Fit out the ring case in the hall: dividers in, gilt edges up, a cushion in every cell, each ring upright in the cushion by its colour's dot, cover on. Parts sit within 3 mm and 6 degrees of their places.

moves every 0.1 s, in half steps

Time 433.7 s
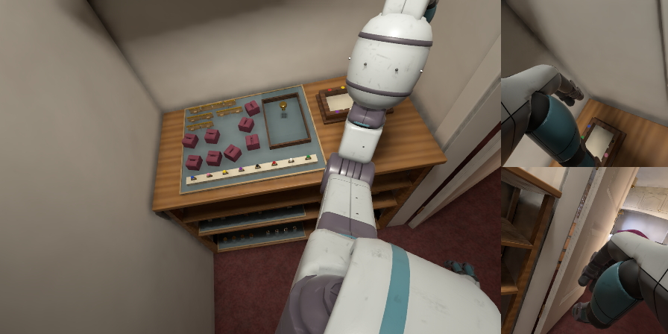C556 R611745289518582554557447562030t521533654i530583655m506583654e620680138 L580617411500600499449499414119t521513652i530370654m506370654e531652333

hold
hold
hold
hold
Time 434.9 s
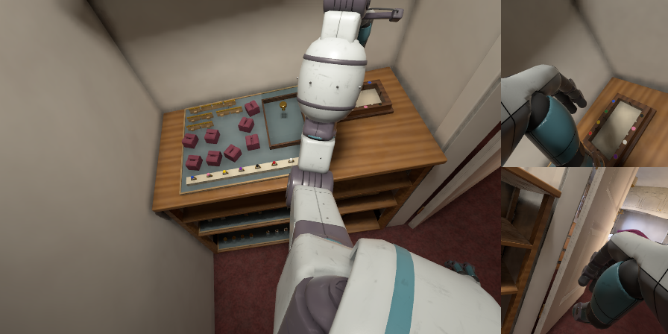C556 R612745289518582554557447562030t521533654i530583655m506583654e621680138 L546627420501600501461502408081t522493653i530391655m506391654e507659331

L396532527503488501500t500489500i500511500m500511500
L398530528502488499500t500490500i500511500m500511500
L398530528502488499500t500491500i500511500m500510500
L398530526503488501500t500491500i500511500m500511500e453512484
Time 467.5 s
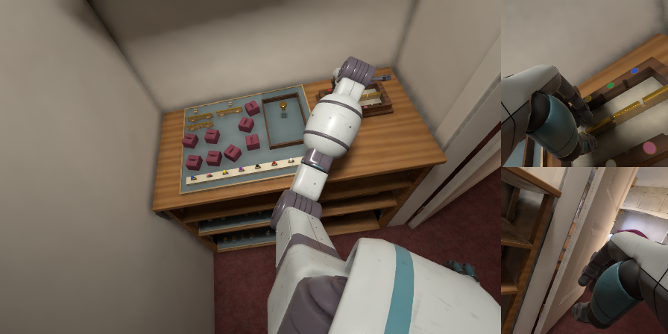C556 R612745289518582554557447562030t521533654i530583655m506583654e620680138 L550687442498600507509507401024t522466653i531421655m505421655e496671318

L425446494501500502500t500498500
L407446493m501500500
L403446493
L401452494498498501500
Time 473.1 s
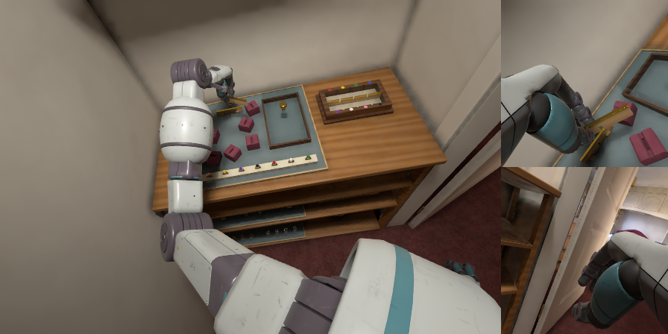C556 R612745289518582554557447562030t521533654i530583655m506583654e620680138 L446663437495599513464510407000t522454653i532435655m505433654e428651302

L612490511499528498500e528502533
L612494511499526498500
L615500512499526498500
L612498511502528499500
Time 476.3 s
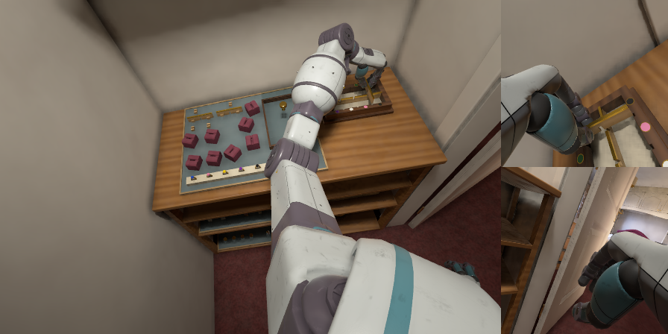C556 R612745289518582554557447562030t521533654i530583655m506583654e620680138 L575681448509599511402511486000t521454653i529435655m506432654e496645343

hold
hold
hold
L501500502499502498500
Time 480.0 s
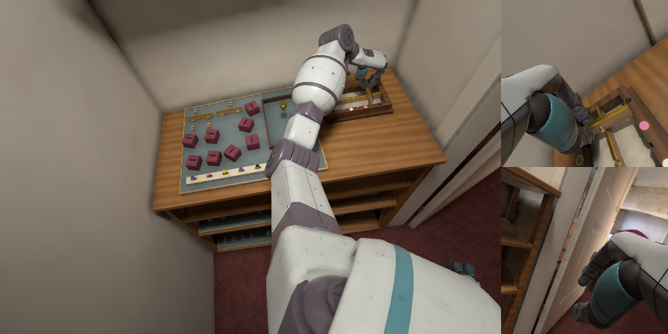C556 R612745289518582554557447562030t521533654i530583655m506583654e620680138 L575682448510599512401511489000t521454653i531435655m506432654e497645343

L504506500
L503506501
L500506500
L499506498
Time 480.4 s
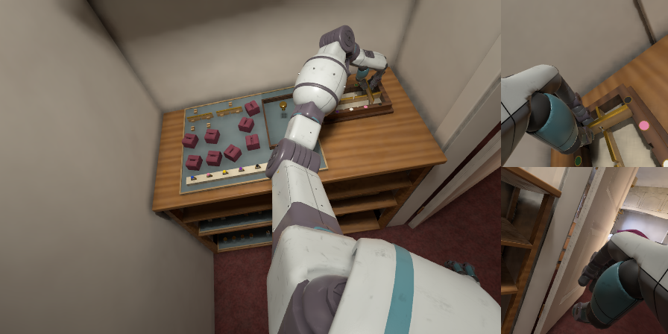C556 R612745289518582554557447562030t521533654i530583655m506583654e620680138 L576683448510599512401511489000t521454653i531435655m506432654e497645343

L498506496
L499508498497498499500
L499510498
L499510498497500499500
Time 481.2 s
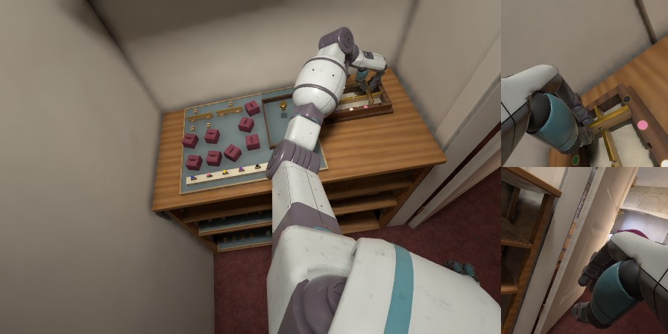C556 R612745289518582554557447562030t521533654i530583655m506583654e620680138 L575684448510599512401512488000t521454653i531435655m506432654e497646342

hold
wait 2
L498500496496500502500
L497500497494500501500
L497500499
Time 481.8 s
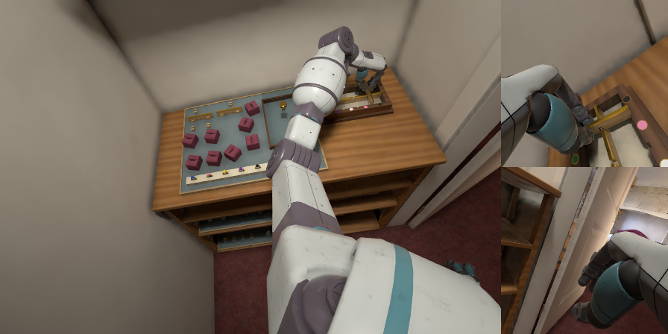C556 R612745289518582554557447562030t521533654i530583655m506583654e620680138 L575685448510599510401511488000t521453653i531435655m506432654e498645343

hold
hold
hold
L500500500498502501500
L500504500496502500500
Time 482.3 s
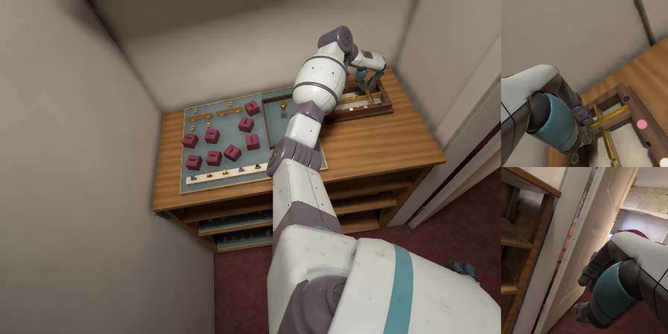C556 R612745289518582554557447562030t521533654i530583655m506583654e620680138 L575685448510599508401511488000t522453653i531435655m506432654e498645343

L501506502494500501500
L499508503494500501500
L499508503493500499500
L499510503493500499500
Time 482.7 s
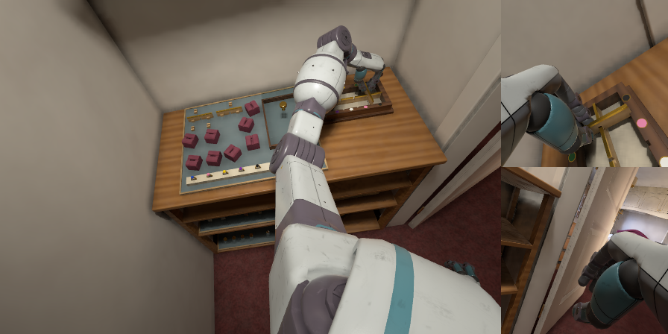C556 R612745289518582554557447562030t521533654i530583655m506583654e620680138 L575687448511599503401511487000t522453653i531435655m506432654e500643345

L501510502494500501500
L501512502
L500512500498500501500
L500512500
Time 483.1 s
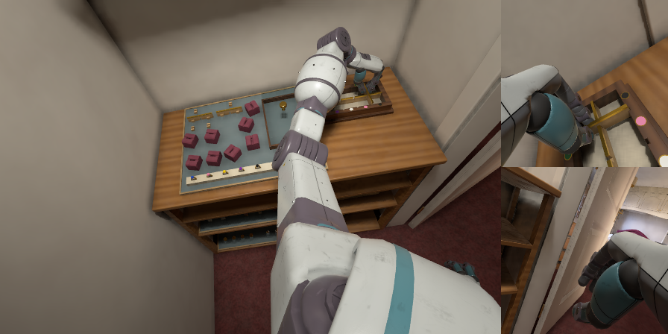C556 R612745289518582554557447562030t521533654i530583655m506583654e620680138 L575689448510599501401510487000t522453653i531435655m506432654e502641346

L500510500
L499512498
L499508498
hold
hold
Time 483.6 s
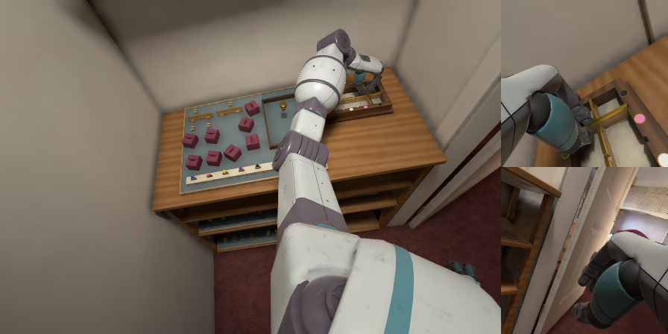C556 R612745289518582554557447562030t521533654i530583655m506583654e620680138 L575690448510599501401510487000t522453653i531435655m506432654e502642346

hold
L501504497503500501500
L500504496504500500500
L498502496506500499500
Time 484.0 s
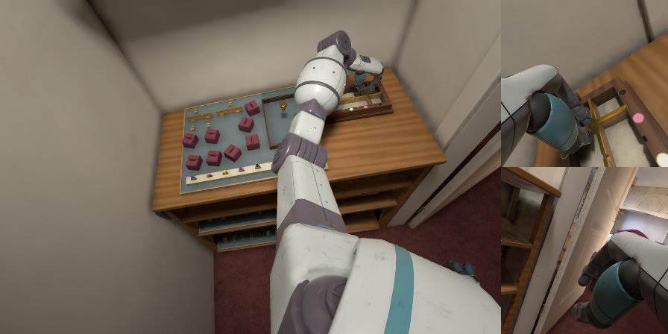C556 R612745289518582554557447562030t521533654i530583655m506583654e620680138 L575691448510599503401510487000t521453653i531435655m506432654e502643345

L501502497506500499500
L501502497
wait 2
L500500500
Lt506476491i498519492
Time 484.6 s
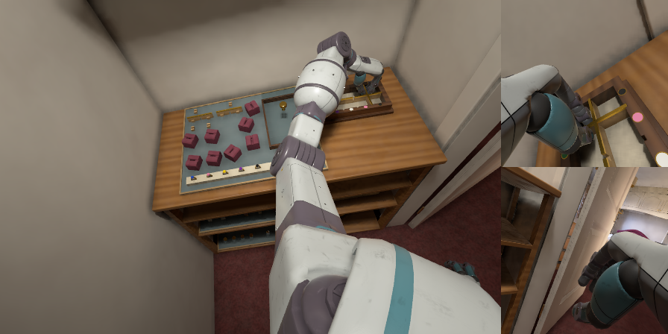C556 R612745289518582554557447562030t521533654i530583655m506583654e620680138 L575691448510599505401511487000t522453653i530435655m506432654e500644344

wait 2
L500502500t505481493i499515494m501505498
Lt502493498i500506498m500502499
Lt500501500i501500500m500499500
L500502500500502500500i501499500
Lm500499500
L500502500500500500500t501500500i500499500m500499500
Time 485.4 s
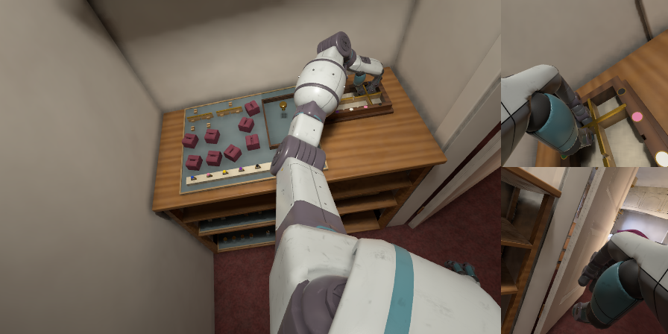C556 R612745289518582554557447562030t521533654i530583655m506583654e620680138 L575691448510599505401511488003t521455653i530433656m506431655e501644344

Lt501502500i500498500m500497500
L499498498t500507500i499490500m500494500
L493478499500498500500t500510500i499484500m500491500
L480458500500494500500t500508500i500490499
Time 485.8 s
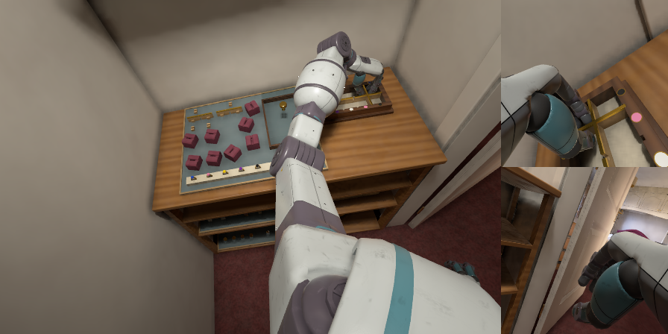C556 R612745289518582554557447562030t521533654i530583655m506583654e620680138 L575690448510599505401511487017t521461653i529424656m506425654e500644343

L447452499500482500500t500503500
L414460499500472500500
L399466499500466500500t500499500i500501500
L399466499500464500500
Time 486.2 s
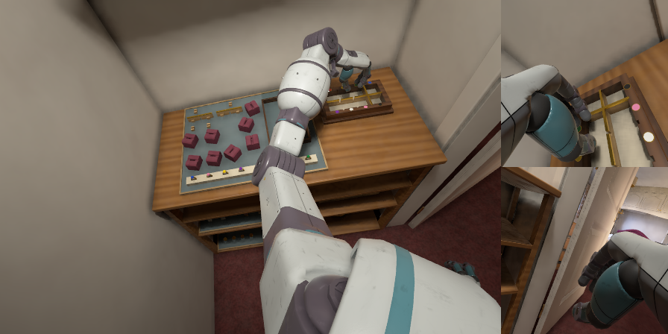C556 R612745289518582554557447562030t521533654i530583655m506583654e620680138 L559680448509599508405511470024t521464653i530420655m506421655e485648339

L398474497498464501500
L394478499498464501500
L391482500500466500500
L390486499500466500500
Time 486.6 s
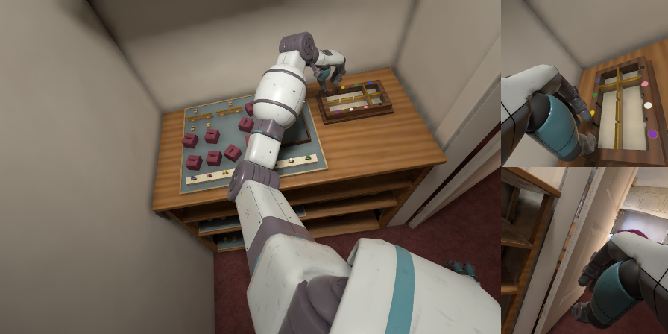C556 R612745289518582554557447562030t521533654i530583655m506583654e620680138 L537675448506599509416510446023t522464653i530421655m506421655e468651332

L390492499498468501500
L391494500499470503500
L391498500501470502500
L390500499501470502500e448504462
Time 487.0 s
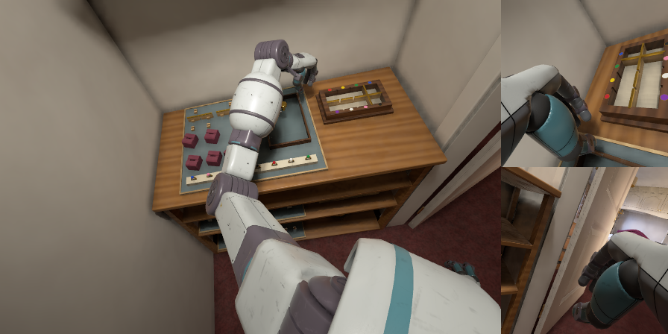C556 R612745289518582554557447562030t521533654i530583655m506583654e620680138 L513673448503599510431510428023t522464653i530421655m506421655e454652324

L390500499498468501500e453504464
L391500500498468501500e455502468
L391502500501466502500e457500467
L391502500501466502500e461500467
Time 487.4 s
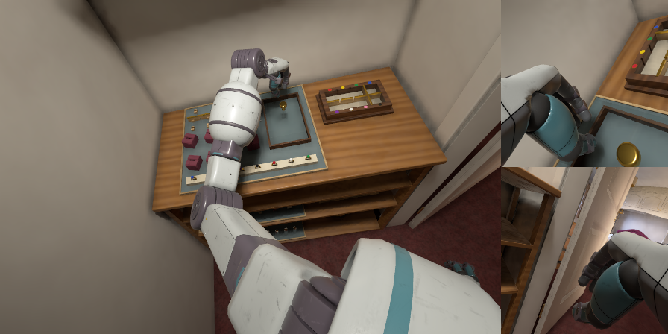C556 R612745289518582554557447562030t521533654i530583655m506583654e620680138 L490673448501599511450510414023t521464653i530421655m506421655e444652317

L388502499499468503500e465498470
L390508499499470503500
L391508500501468502500
L391514500501466502500
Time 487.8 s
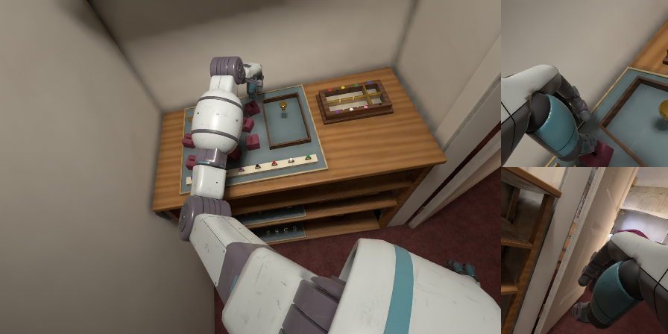C556 R612745289518582554557447562030t521533654i530583655m506583654e620680138 L466674448498599511472510405023t521464653i530421655m506421655e437652311

L391520500499466503500
L393526500499466503500
L397532500499466503500
L406538500499466503500
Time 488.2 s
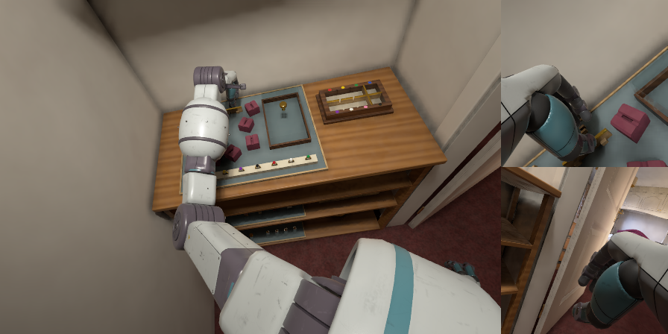C556 R612745289518582554557447562030t521533654i530583655m506583654e620680138 L443679447495599509496509400023t521464653i530421655m506421655e434652307

L426532502502474504500
L450526500502484504500
L476516500499492503500
hold
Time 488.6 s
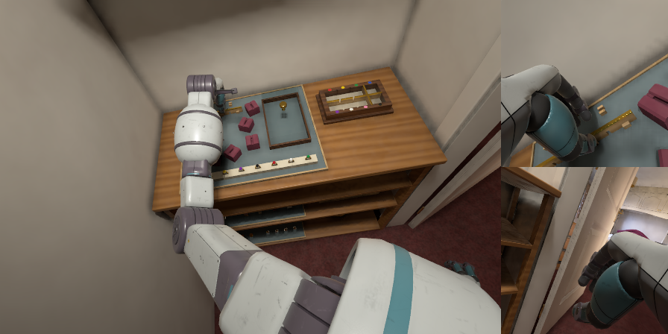C556 R612745289518582554557447562030t521533654i530583655m506583654e620680138 L431684448493599508510509401023t521464653i530421655m506421655e434653305

hold
hold
L500516500501500502500t500499500i500503500m500502500
L500532500t500496500i500506500m500505500
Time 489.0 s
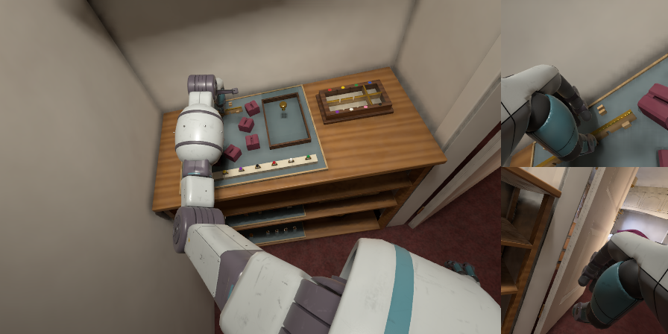C556 R612745289518582554557447562030t521533654i530583655m506583654e620680138 L431685448492599508510509401022t522464653i530421655m506421655e434654305

L500538500t500496500i500506500m500505500
L501528502t500496500i500506500m500505500
L501516502503498501500t500496500i500506500m500505500
Lt500496500i500506500m500505500
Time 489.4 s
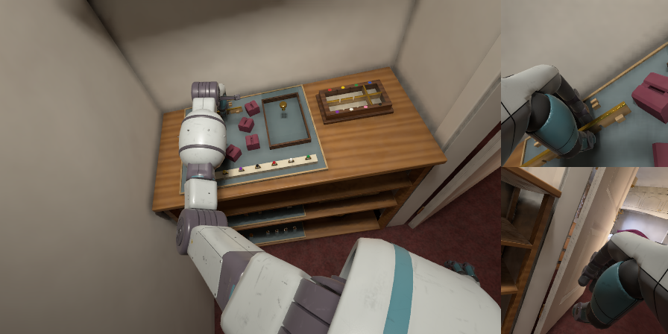C556 R612745289518582554557447562030t521533654i530583655m506583654e620680138 L431692448492599509510510401010t522459653i530429655m506428655e436656304

L499500498500500500500t500496500i500507499m500505500
Lt500496500m500505500
Lt500498500i500502500m500502500
Lt500493498i500506498m500503498
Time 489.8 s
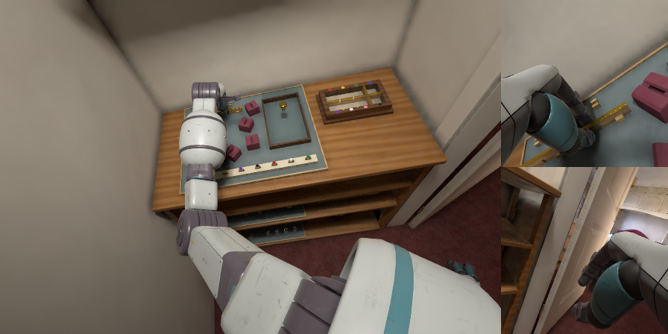C556 R612745289518582554557447562030t521533654i530583655m506583654e620680138 L431691448492599509510510401003t522456654i530433655m506431656e436656304

Lt501484494i500512495m501506496
L500496500t502478491i499516492m501508495
L500474500500502500500t502480492i499516493m501509495
L500448500500506500500t502480492i499517493m500507497
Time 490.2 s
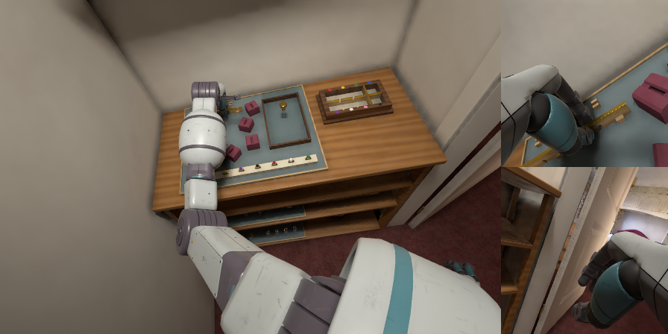C556 R612745289518582554557447562030t521533654i530583655m506583654e620680138 L431690448492599509510510401000t522453652i530434654m506433654e435655304

L499422498500514500500
L501412497500524500500
L515418500503532501500
L532436499500536500500
